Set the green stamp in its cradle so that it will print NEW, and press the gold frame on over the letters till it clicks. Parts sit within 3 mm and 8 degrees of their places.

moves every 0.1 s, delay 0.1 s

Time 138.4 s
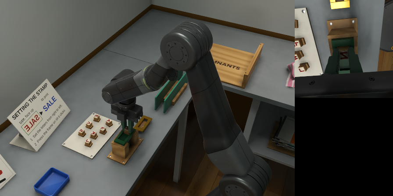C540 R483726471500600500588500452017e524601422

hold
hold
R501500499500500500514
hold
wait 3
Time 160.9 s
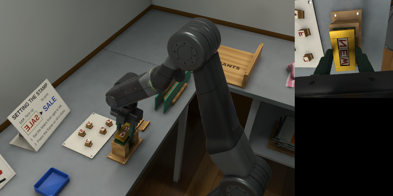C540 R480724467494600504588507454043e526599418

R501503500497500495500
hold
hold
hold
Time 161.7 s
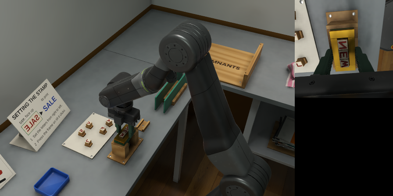C540 R480727467500600500589500453043e523601420

R501509500
R501511500
R501511500
R501510500
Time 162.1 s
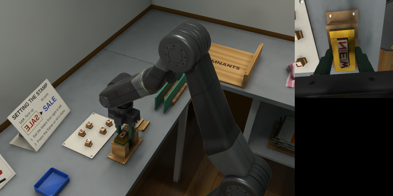C540 R480727467500600501589500453043e523601420

R501506500
R501502500
R501499500
R501496500
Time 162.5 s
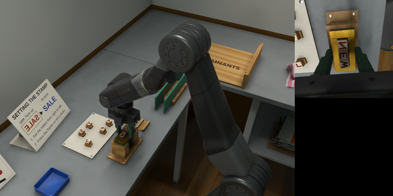C540 R480727467500600500588500453043e523601420

R501495500
hold
hold
hold
R501501500
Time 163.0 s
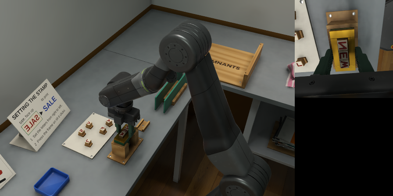C540 R480726467500600500588500453043e524601419

R501503500500500500515
hold
hold
hold
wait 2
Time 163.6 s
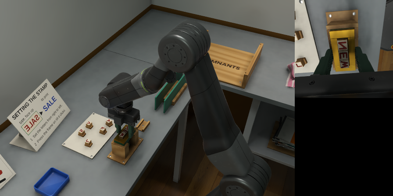C540 R480727467500600500588500453043e523601420

hold
hold
R501498499
R501491499
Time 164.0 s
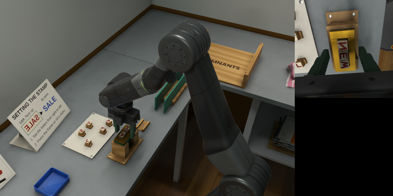C540 R480727467500600500588500453058e523601420

R501481499501500500540
R501470500501500500540
R501462500500500500531
R501459500
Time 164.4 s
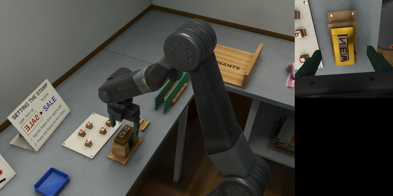C540 R480717467500600501588500453108e530597416

R501461499
R501469499
R501479500
R501490500
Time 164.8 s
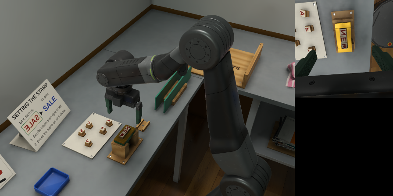C540 R480702467500600501588500453110e536593412

hold
hold
hold
hold
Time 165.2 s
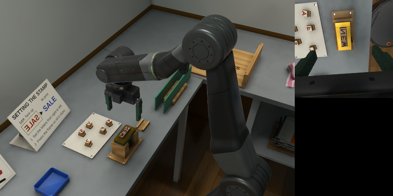C540 R480701467500600500588500453110e536593411

hold
hold
hold
hold
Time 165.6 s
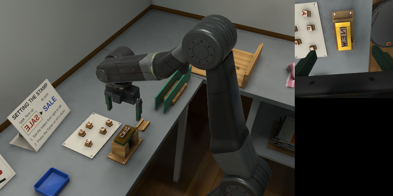C540 R480701467500600500588500453110e536593411

hold
hold
hold
hold
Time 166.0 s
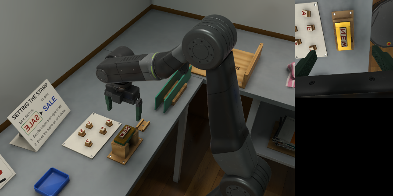C540 R480701467500600500588500453110e536593411

done
